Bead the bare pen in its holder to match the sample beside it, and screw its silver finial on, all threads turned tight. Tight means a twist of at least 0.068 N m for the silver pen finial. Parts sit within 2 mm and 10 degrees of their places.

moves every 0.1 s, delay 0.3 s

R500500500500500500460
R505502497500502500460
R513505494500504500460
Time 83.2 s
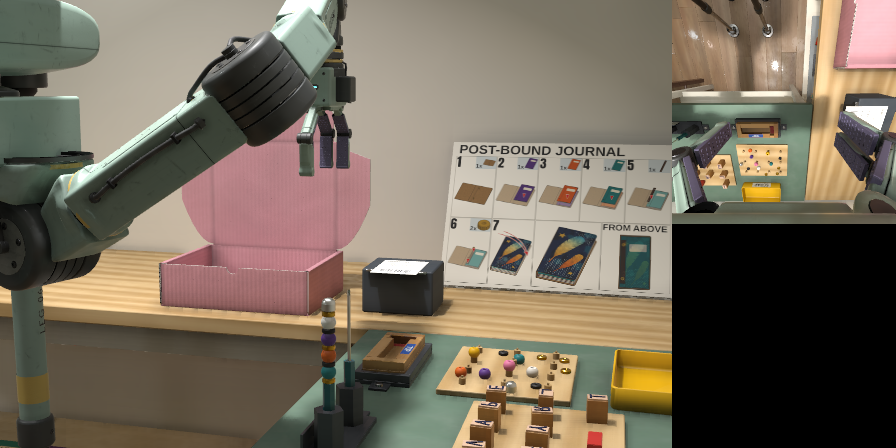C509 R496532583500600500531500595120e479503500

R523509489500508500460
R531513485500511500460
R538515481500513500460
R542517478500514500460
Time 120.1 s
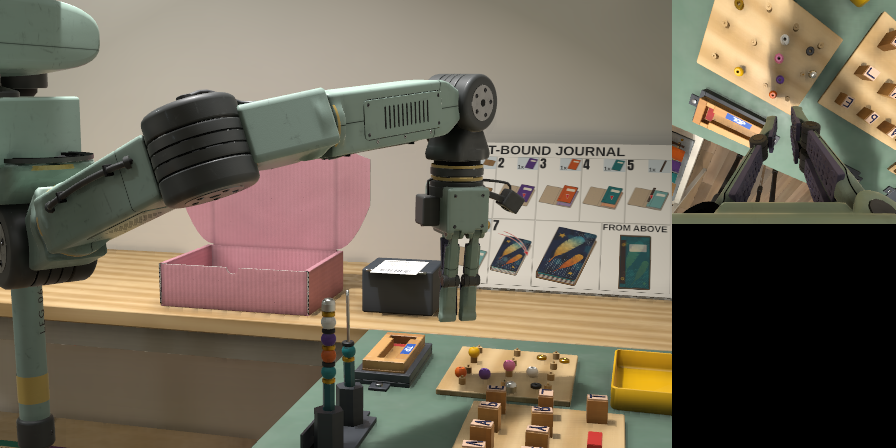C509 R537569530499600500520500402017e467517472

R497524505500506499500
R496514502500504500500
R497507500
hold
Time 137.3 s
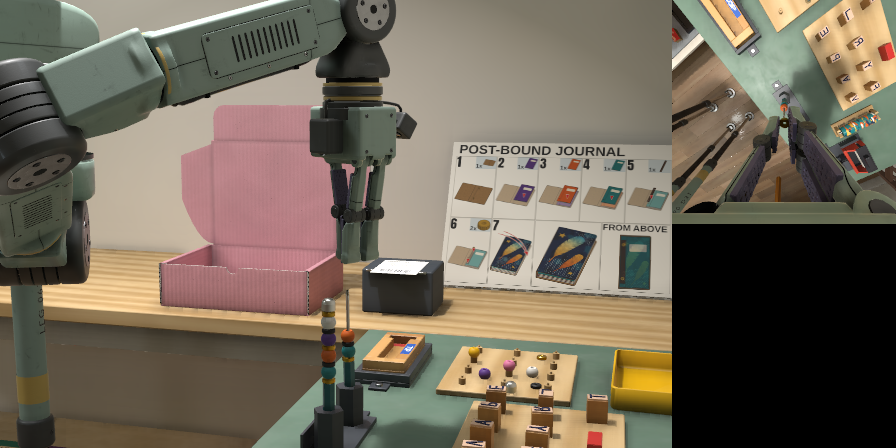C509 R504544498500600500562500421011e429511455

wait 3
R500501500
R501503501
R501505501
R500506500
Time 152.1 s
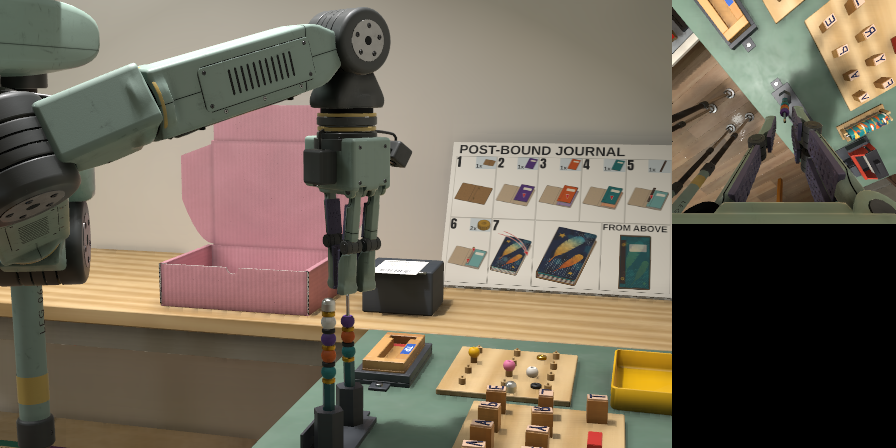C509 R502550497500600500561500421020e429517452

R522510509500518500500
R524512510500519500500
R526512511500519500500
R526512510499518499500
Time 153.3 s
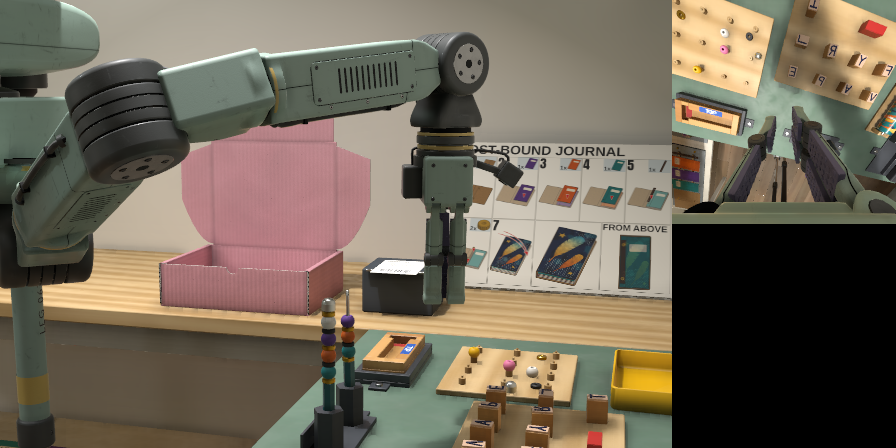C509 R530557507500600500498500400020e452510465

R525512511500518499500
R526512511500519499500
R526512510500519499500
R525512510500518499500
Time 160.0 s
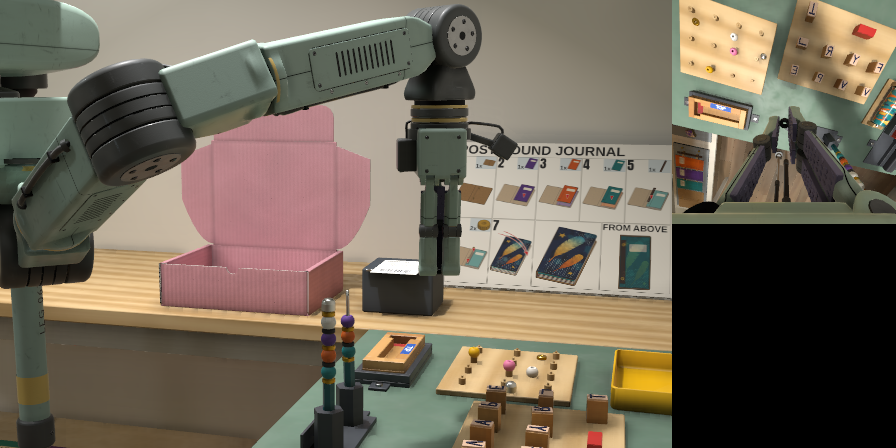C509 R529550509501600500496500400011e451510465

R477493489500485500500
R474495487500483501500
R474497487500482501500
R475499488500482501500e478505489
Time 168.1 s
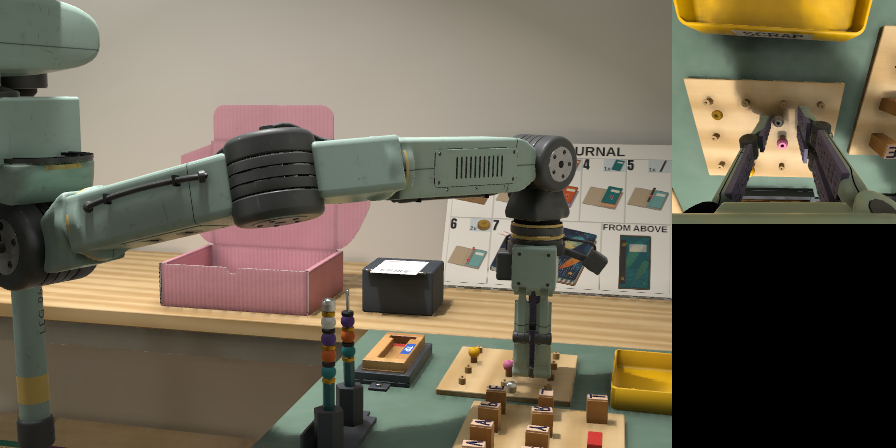C509 R562586533500600500471500404034e483526488

hold
hold
R500500500500500500474
hold
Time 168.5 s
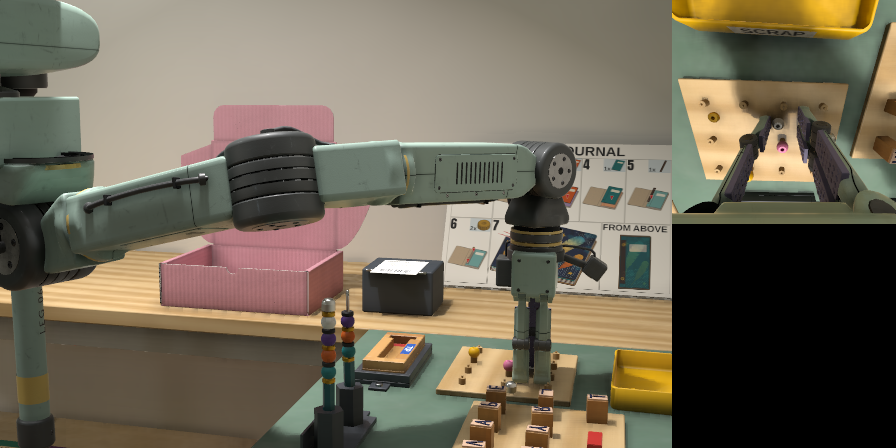C509 R562588533500600500471500404034e483526488

hold
hold
hold
hold
hold
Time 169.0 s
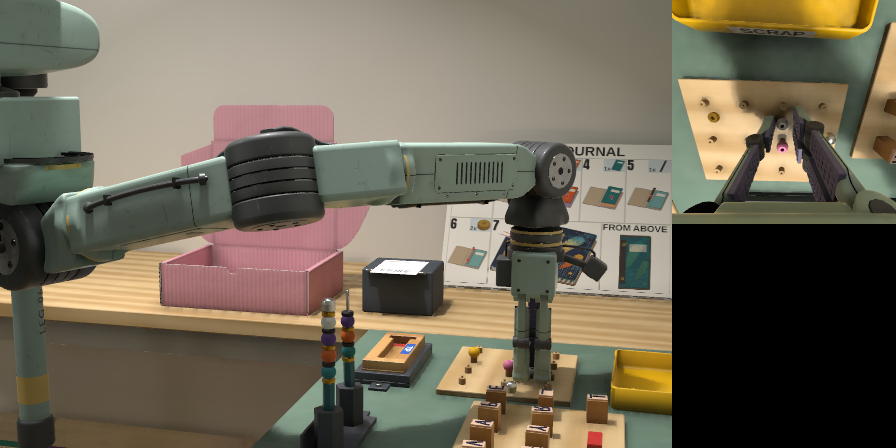C509 R562588533500600500471500404019e483526488

hold
R500495500
R500485500
R498478499500499500500
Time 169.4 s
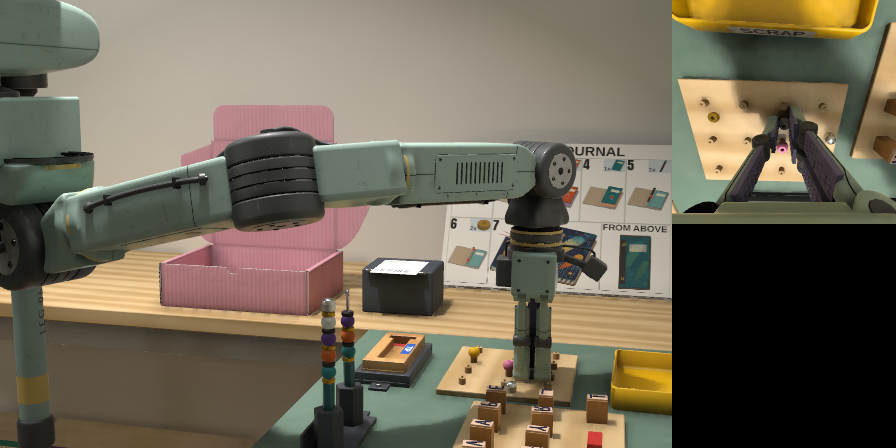C509 R562588533500600500471500404013e483526488

R495475497500498500500
R489477492500495500500
R481477488500491500500
R474476484500487501500
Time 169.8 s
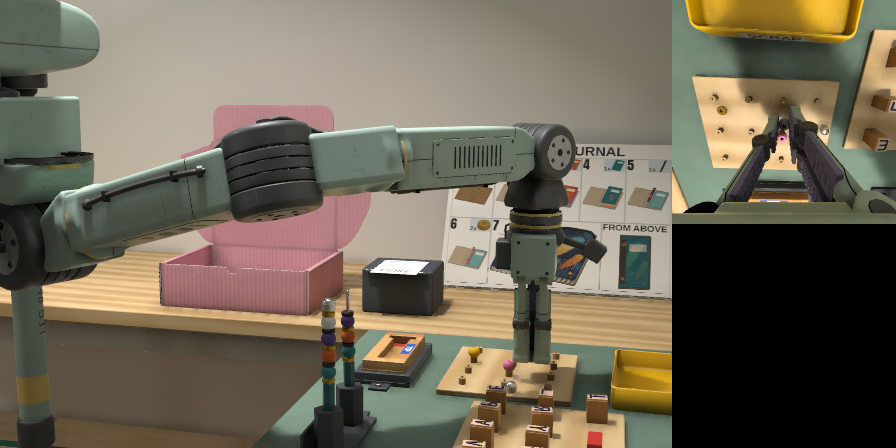C509 R561582533500600500472500404012e483524488

R469471479500484501500
R465469477500482501500
R463468476500481501500
R463468477500482501500
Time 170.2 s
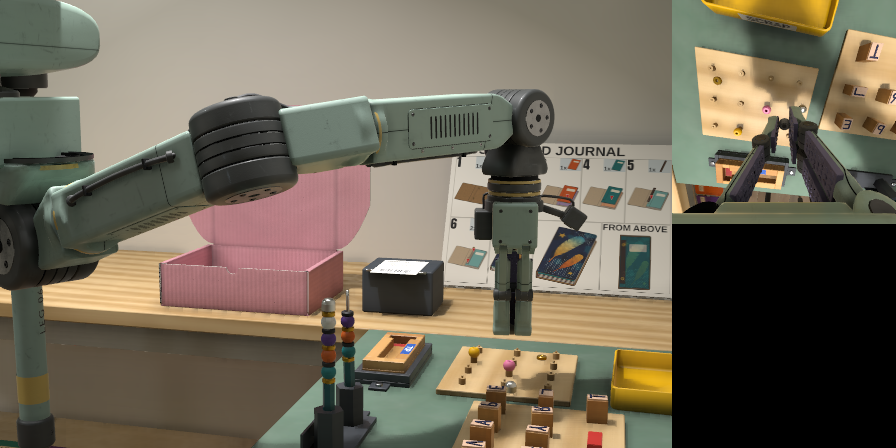C509 R552571527501600500487500401012e476518482

R463468477500482501500
R464470477500482501500
R466472478500482501500
R469476480500483502500
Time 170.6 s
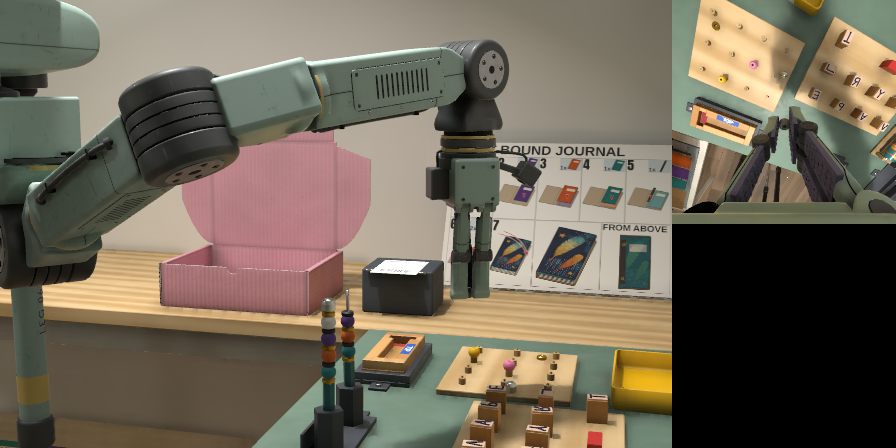C509 R538559518501600500511500401012e462512471

R471483481500485502500e478503486
R469489480500486501500
R465494477500486501500
R465497478500487501500
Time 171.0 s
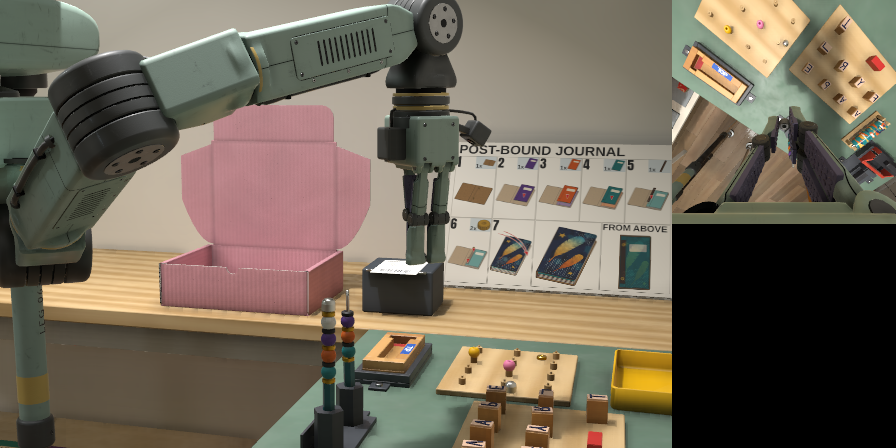C509 R523547509501600500537500407012e448509464

R470500481500488501500
R479504486500491501500
R488508491
R494508495
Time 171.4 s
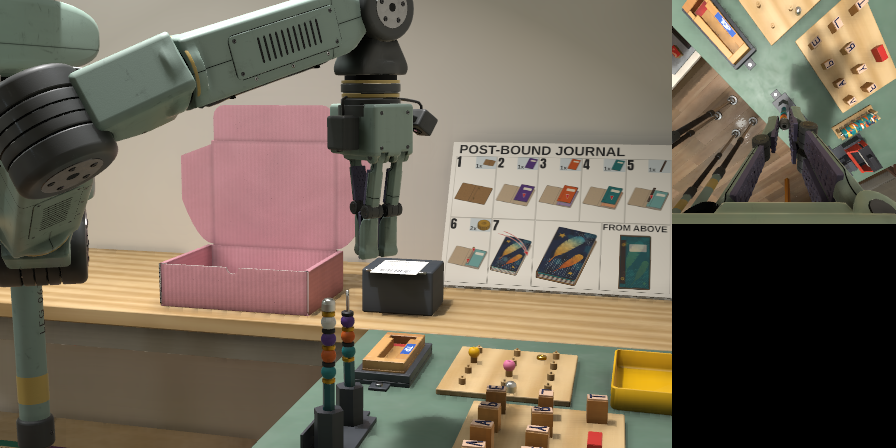C509 R507543500501600500557499418012e435512456

hold
hold
R500500500
hold
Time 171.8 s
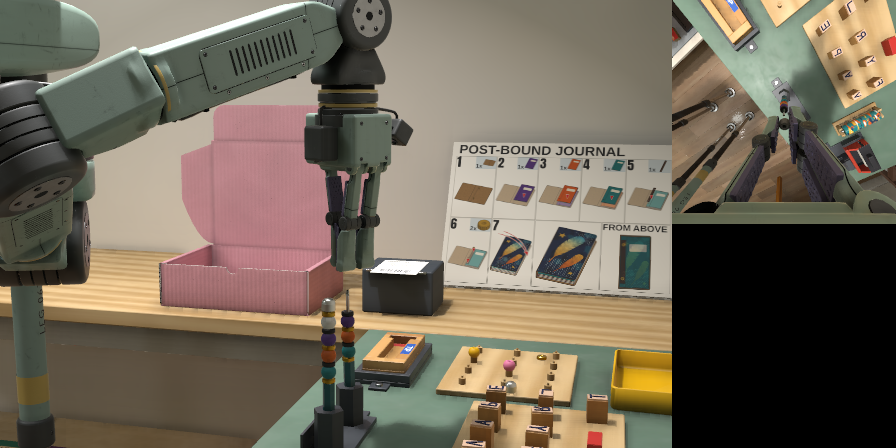C509 R502546496500600500561500421012e429516453

hold
R500501500
R500503501
R500505501
R500505500
R500505500
R500505500
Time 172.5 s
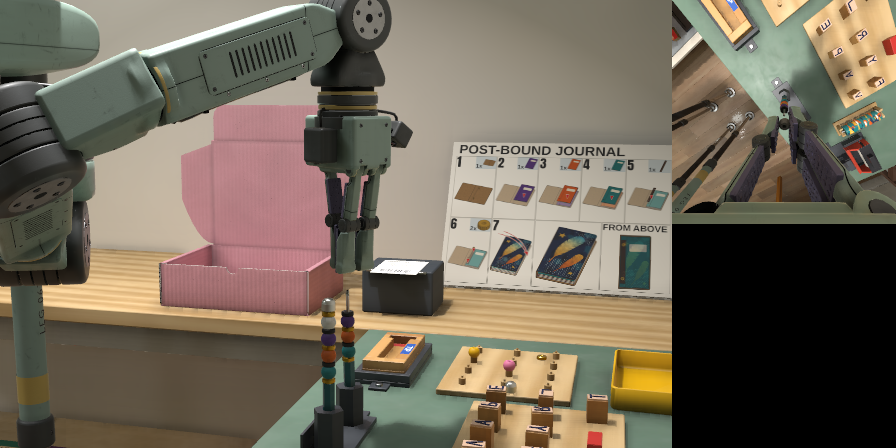C509 R502547497500600500561500421012e429516453

R500506500
R500505500
R500505500
R500505500
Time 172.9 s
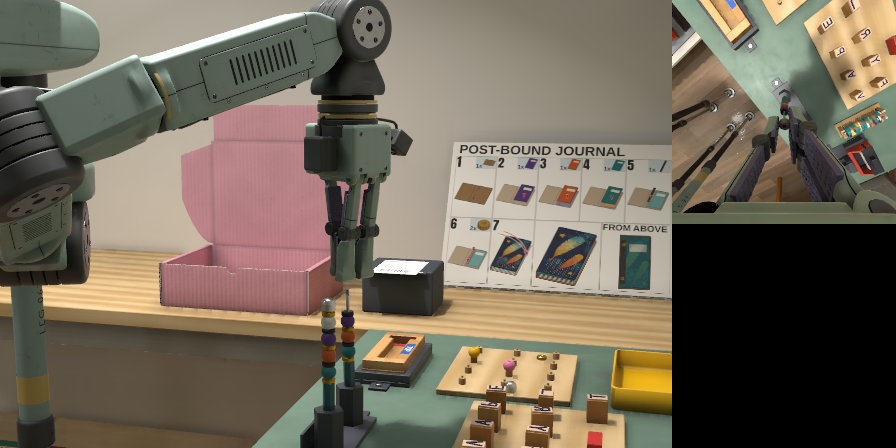C509 R502549497500600500561500421012e429517453

R500505500
R500505500
R500504500
hold
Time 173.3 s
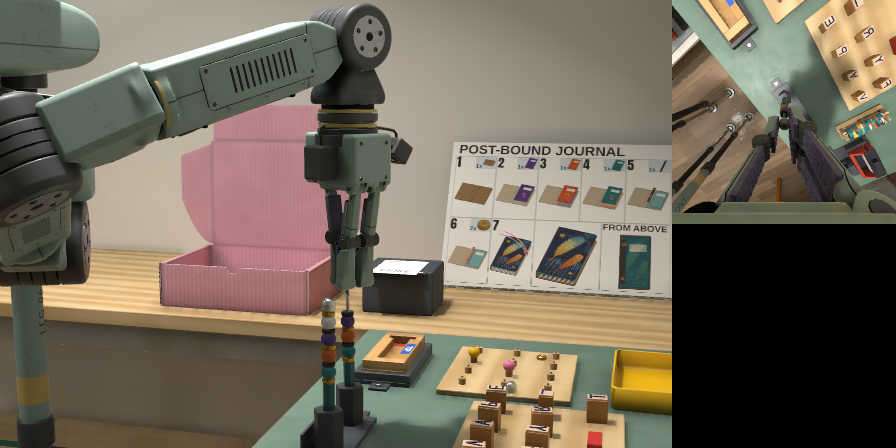C509 R502551497500600500561500421012e429518452

hold
hold
R500506500
R500511500
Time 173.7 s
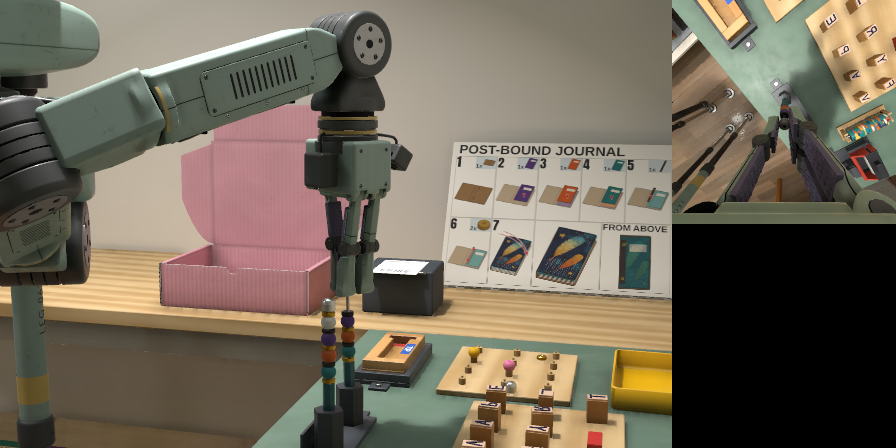C509 R502553497500600500561500421012e429519452

R500511500
R500507500500500500510e496497500
R500504500500500500507e494495500
hold
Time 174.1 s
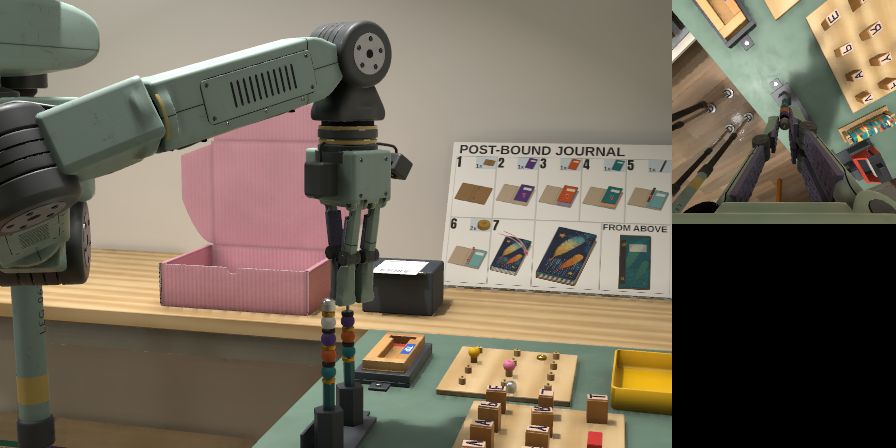C509 R502556497500600500561500421012e429520451

hold
hold
hold
R500491500
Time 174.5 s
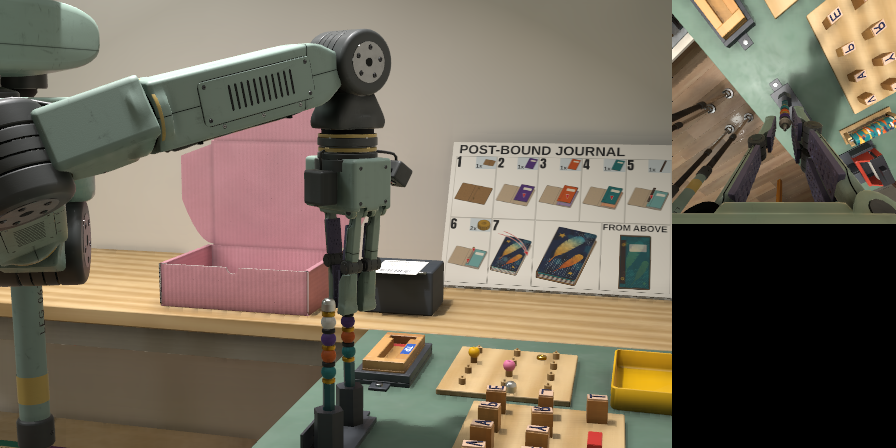C509 R502557497500600500561500421020e427519451

R501481500
R504474503
R507474506
R514485511500504500500
R520499517500508500500
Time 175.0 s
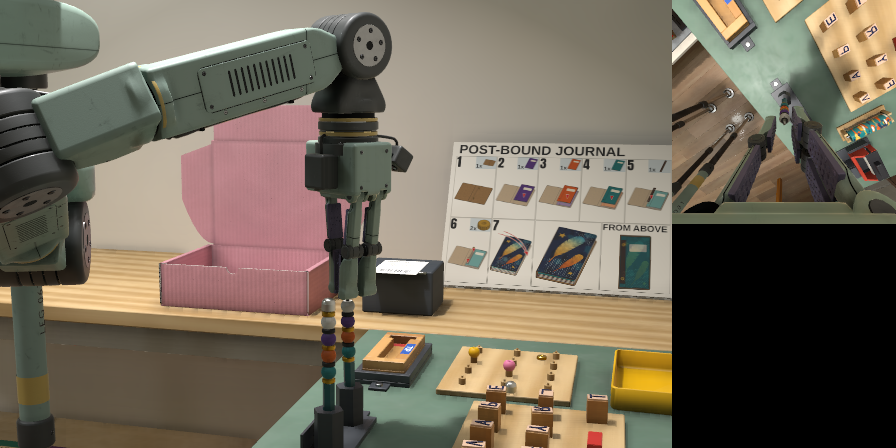C509 R503552497500600500561500421020e428517452

R528510523500510500500
R534514528500510500500
R537515531500511499500
R538515531500511499500
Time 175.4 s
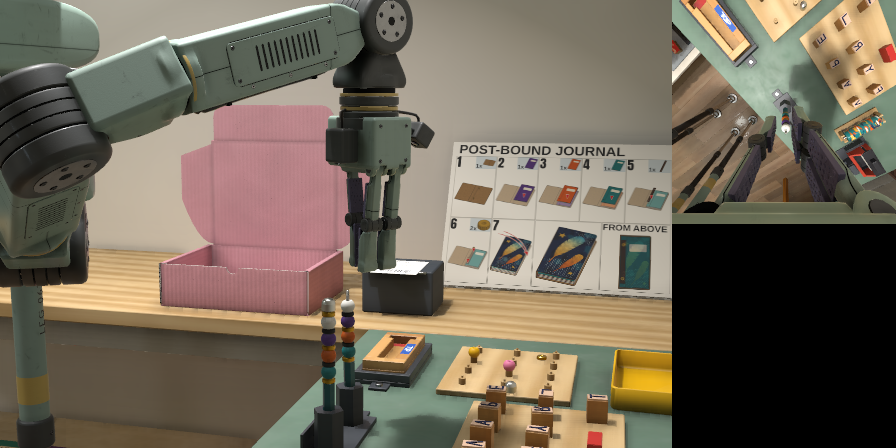C509 R510547502500600500555500417020e434512456

R539516532500512499500
R539516532500512499500
R540516532500512499500
R540516532500512499500
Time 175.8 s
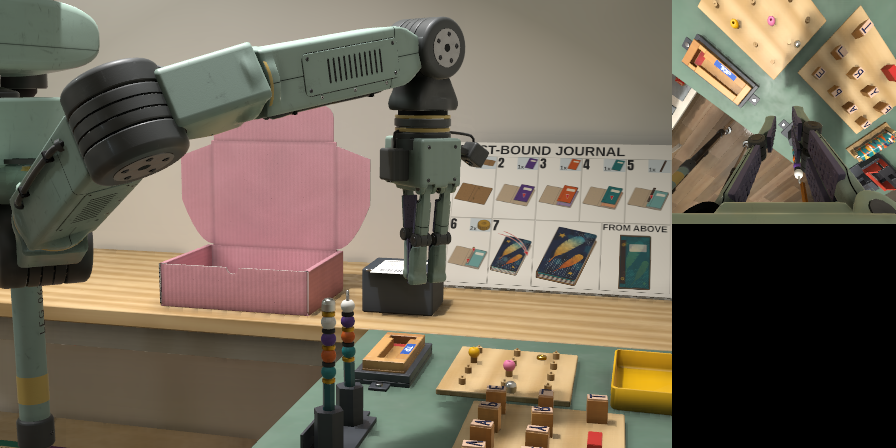C509 R524553514499600500543500410020e451510464

R539516532500511499500
R539516532500511499500
R539516532500512499500
R538516532500512498500
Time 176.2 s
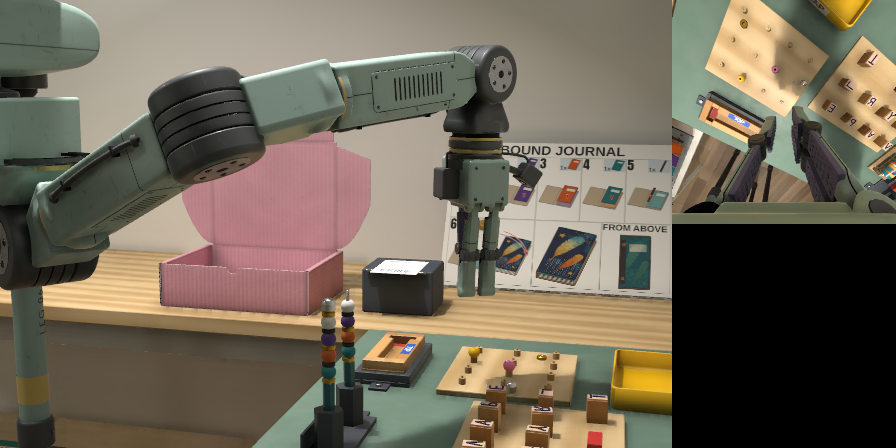C509 R543560529499600500524500403020e468512477

R537516530500511498500
R535516529500510499500
R528516523500510499500
R520516518500510499500
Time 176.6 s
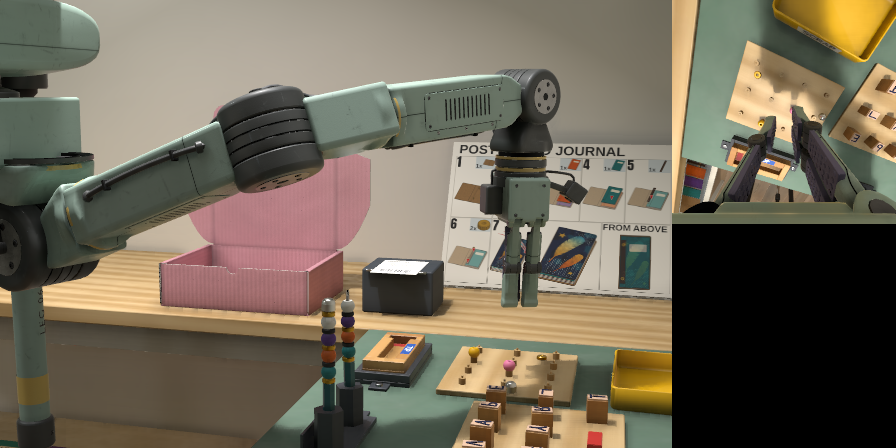C509 R560567542499600500507500400020e482516492

R511521514500510499500
R504526511500508499500
R499523506500505499500
R497515502500503499500
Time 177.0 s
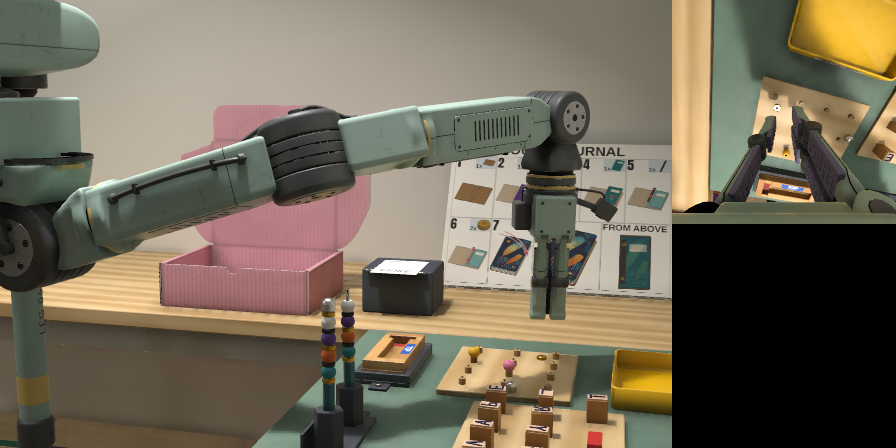C509 R571574551499600500492500400020e491522508

R498507500
R499503500
hold
hold
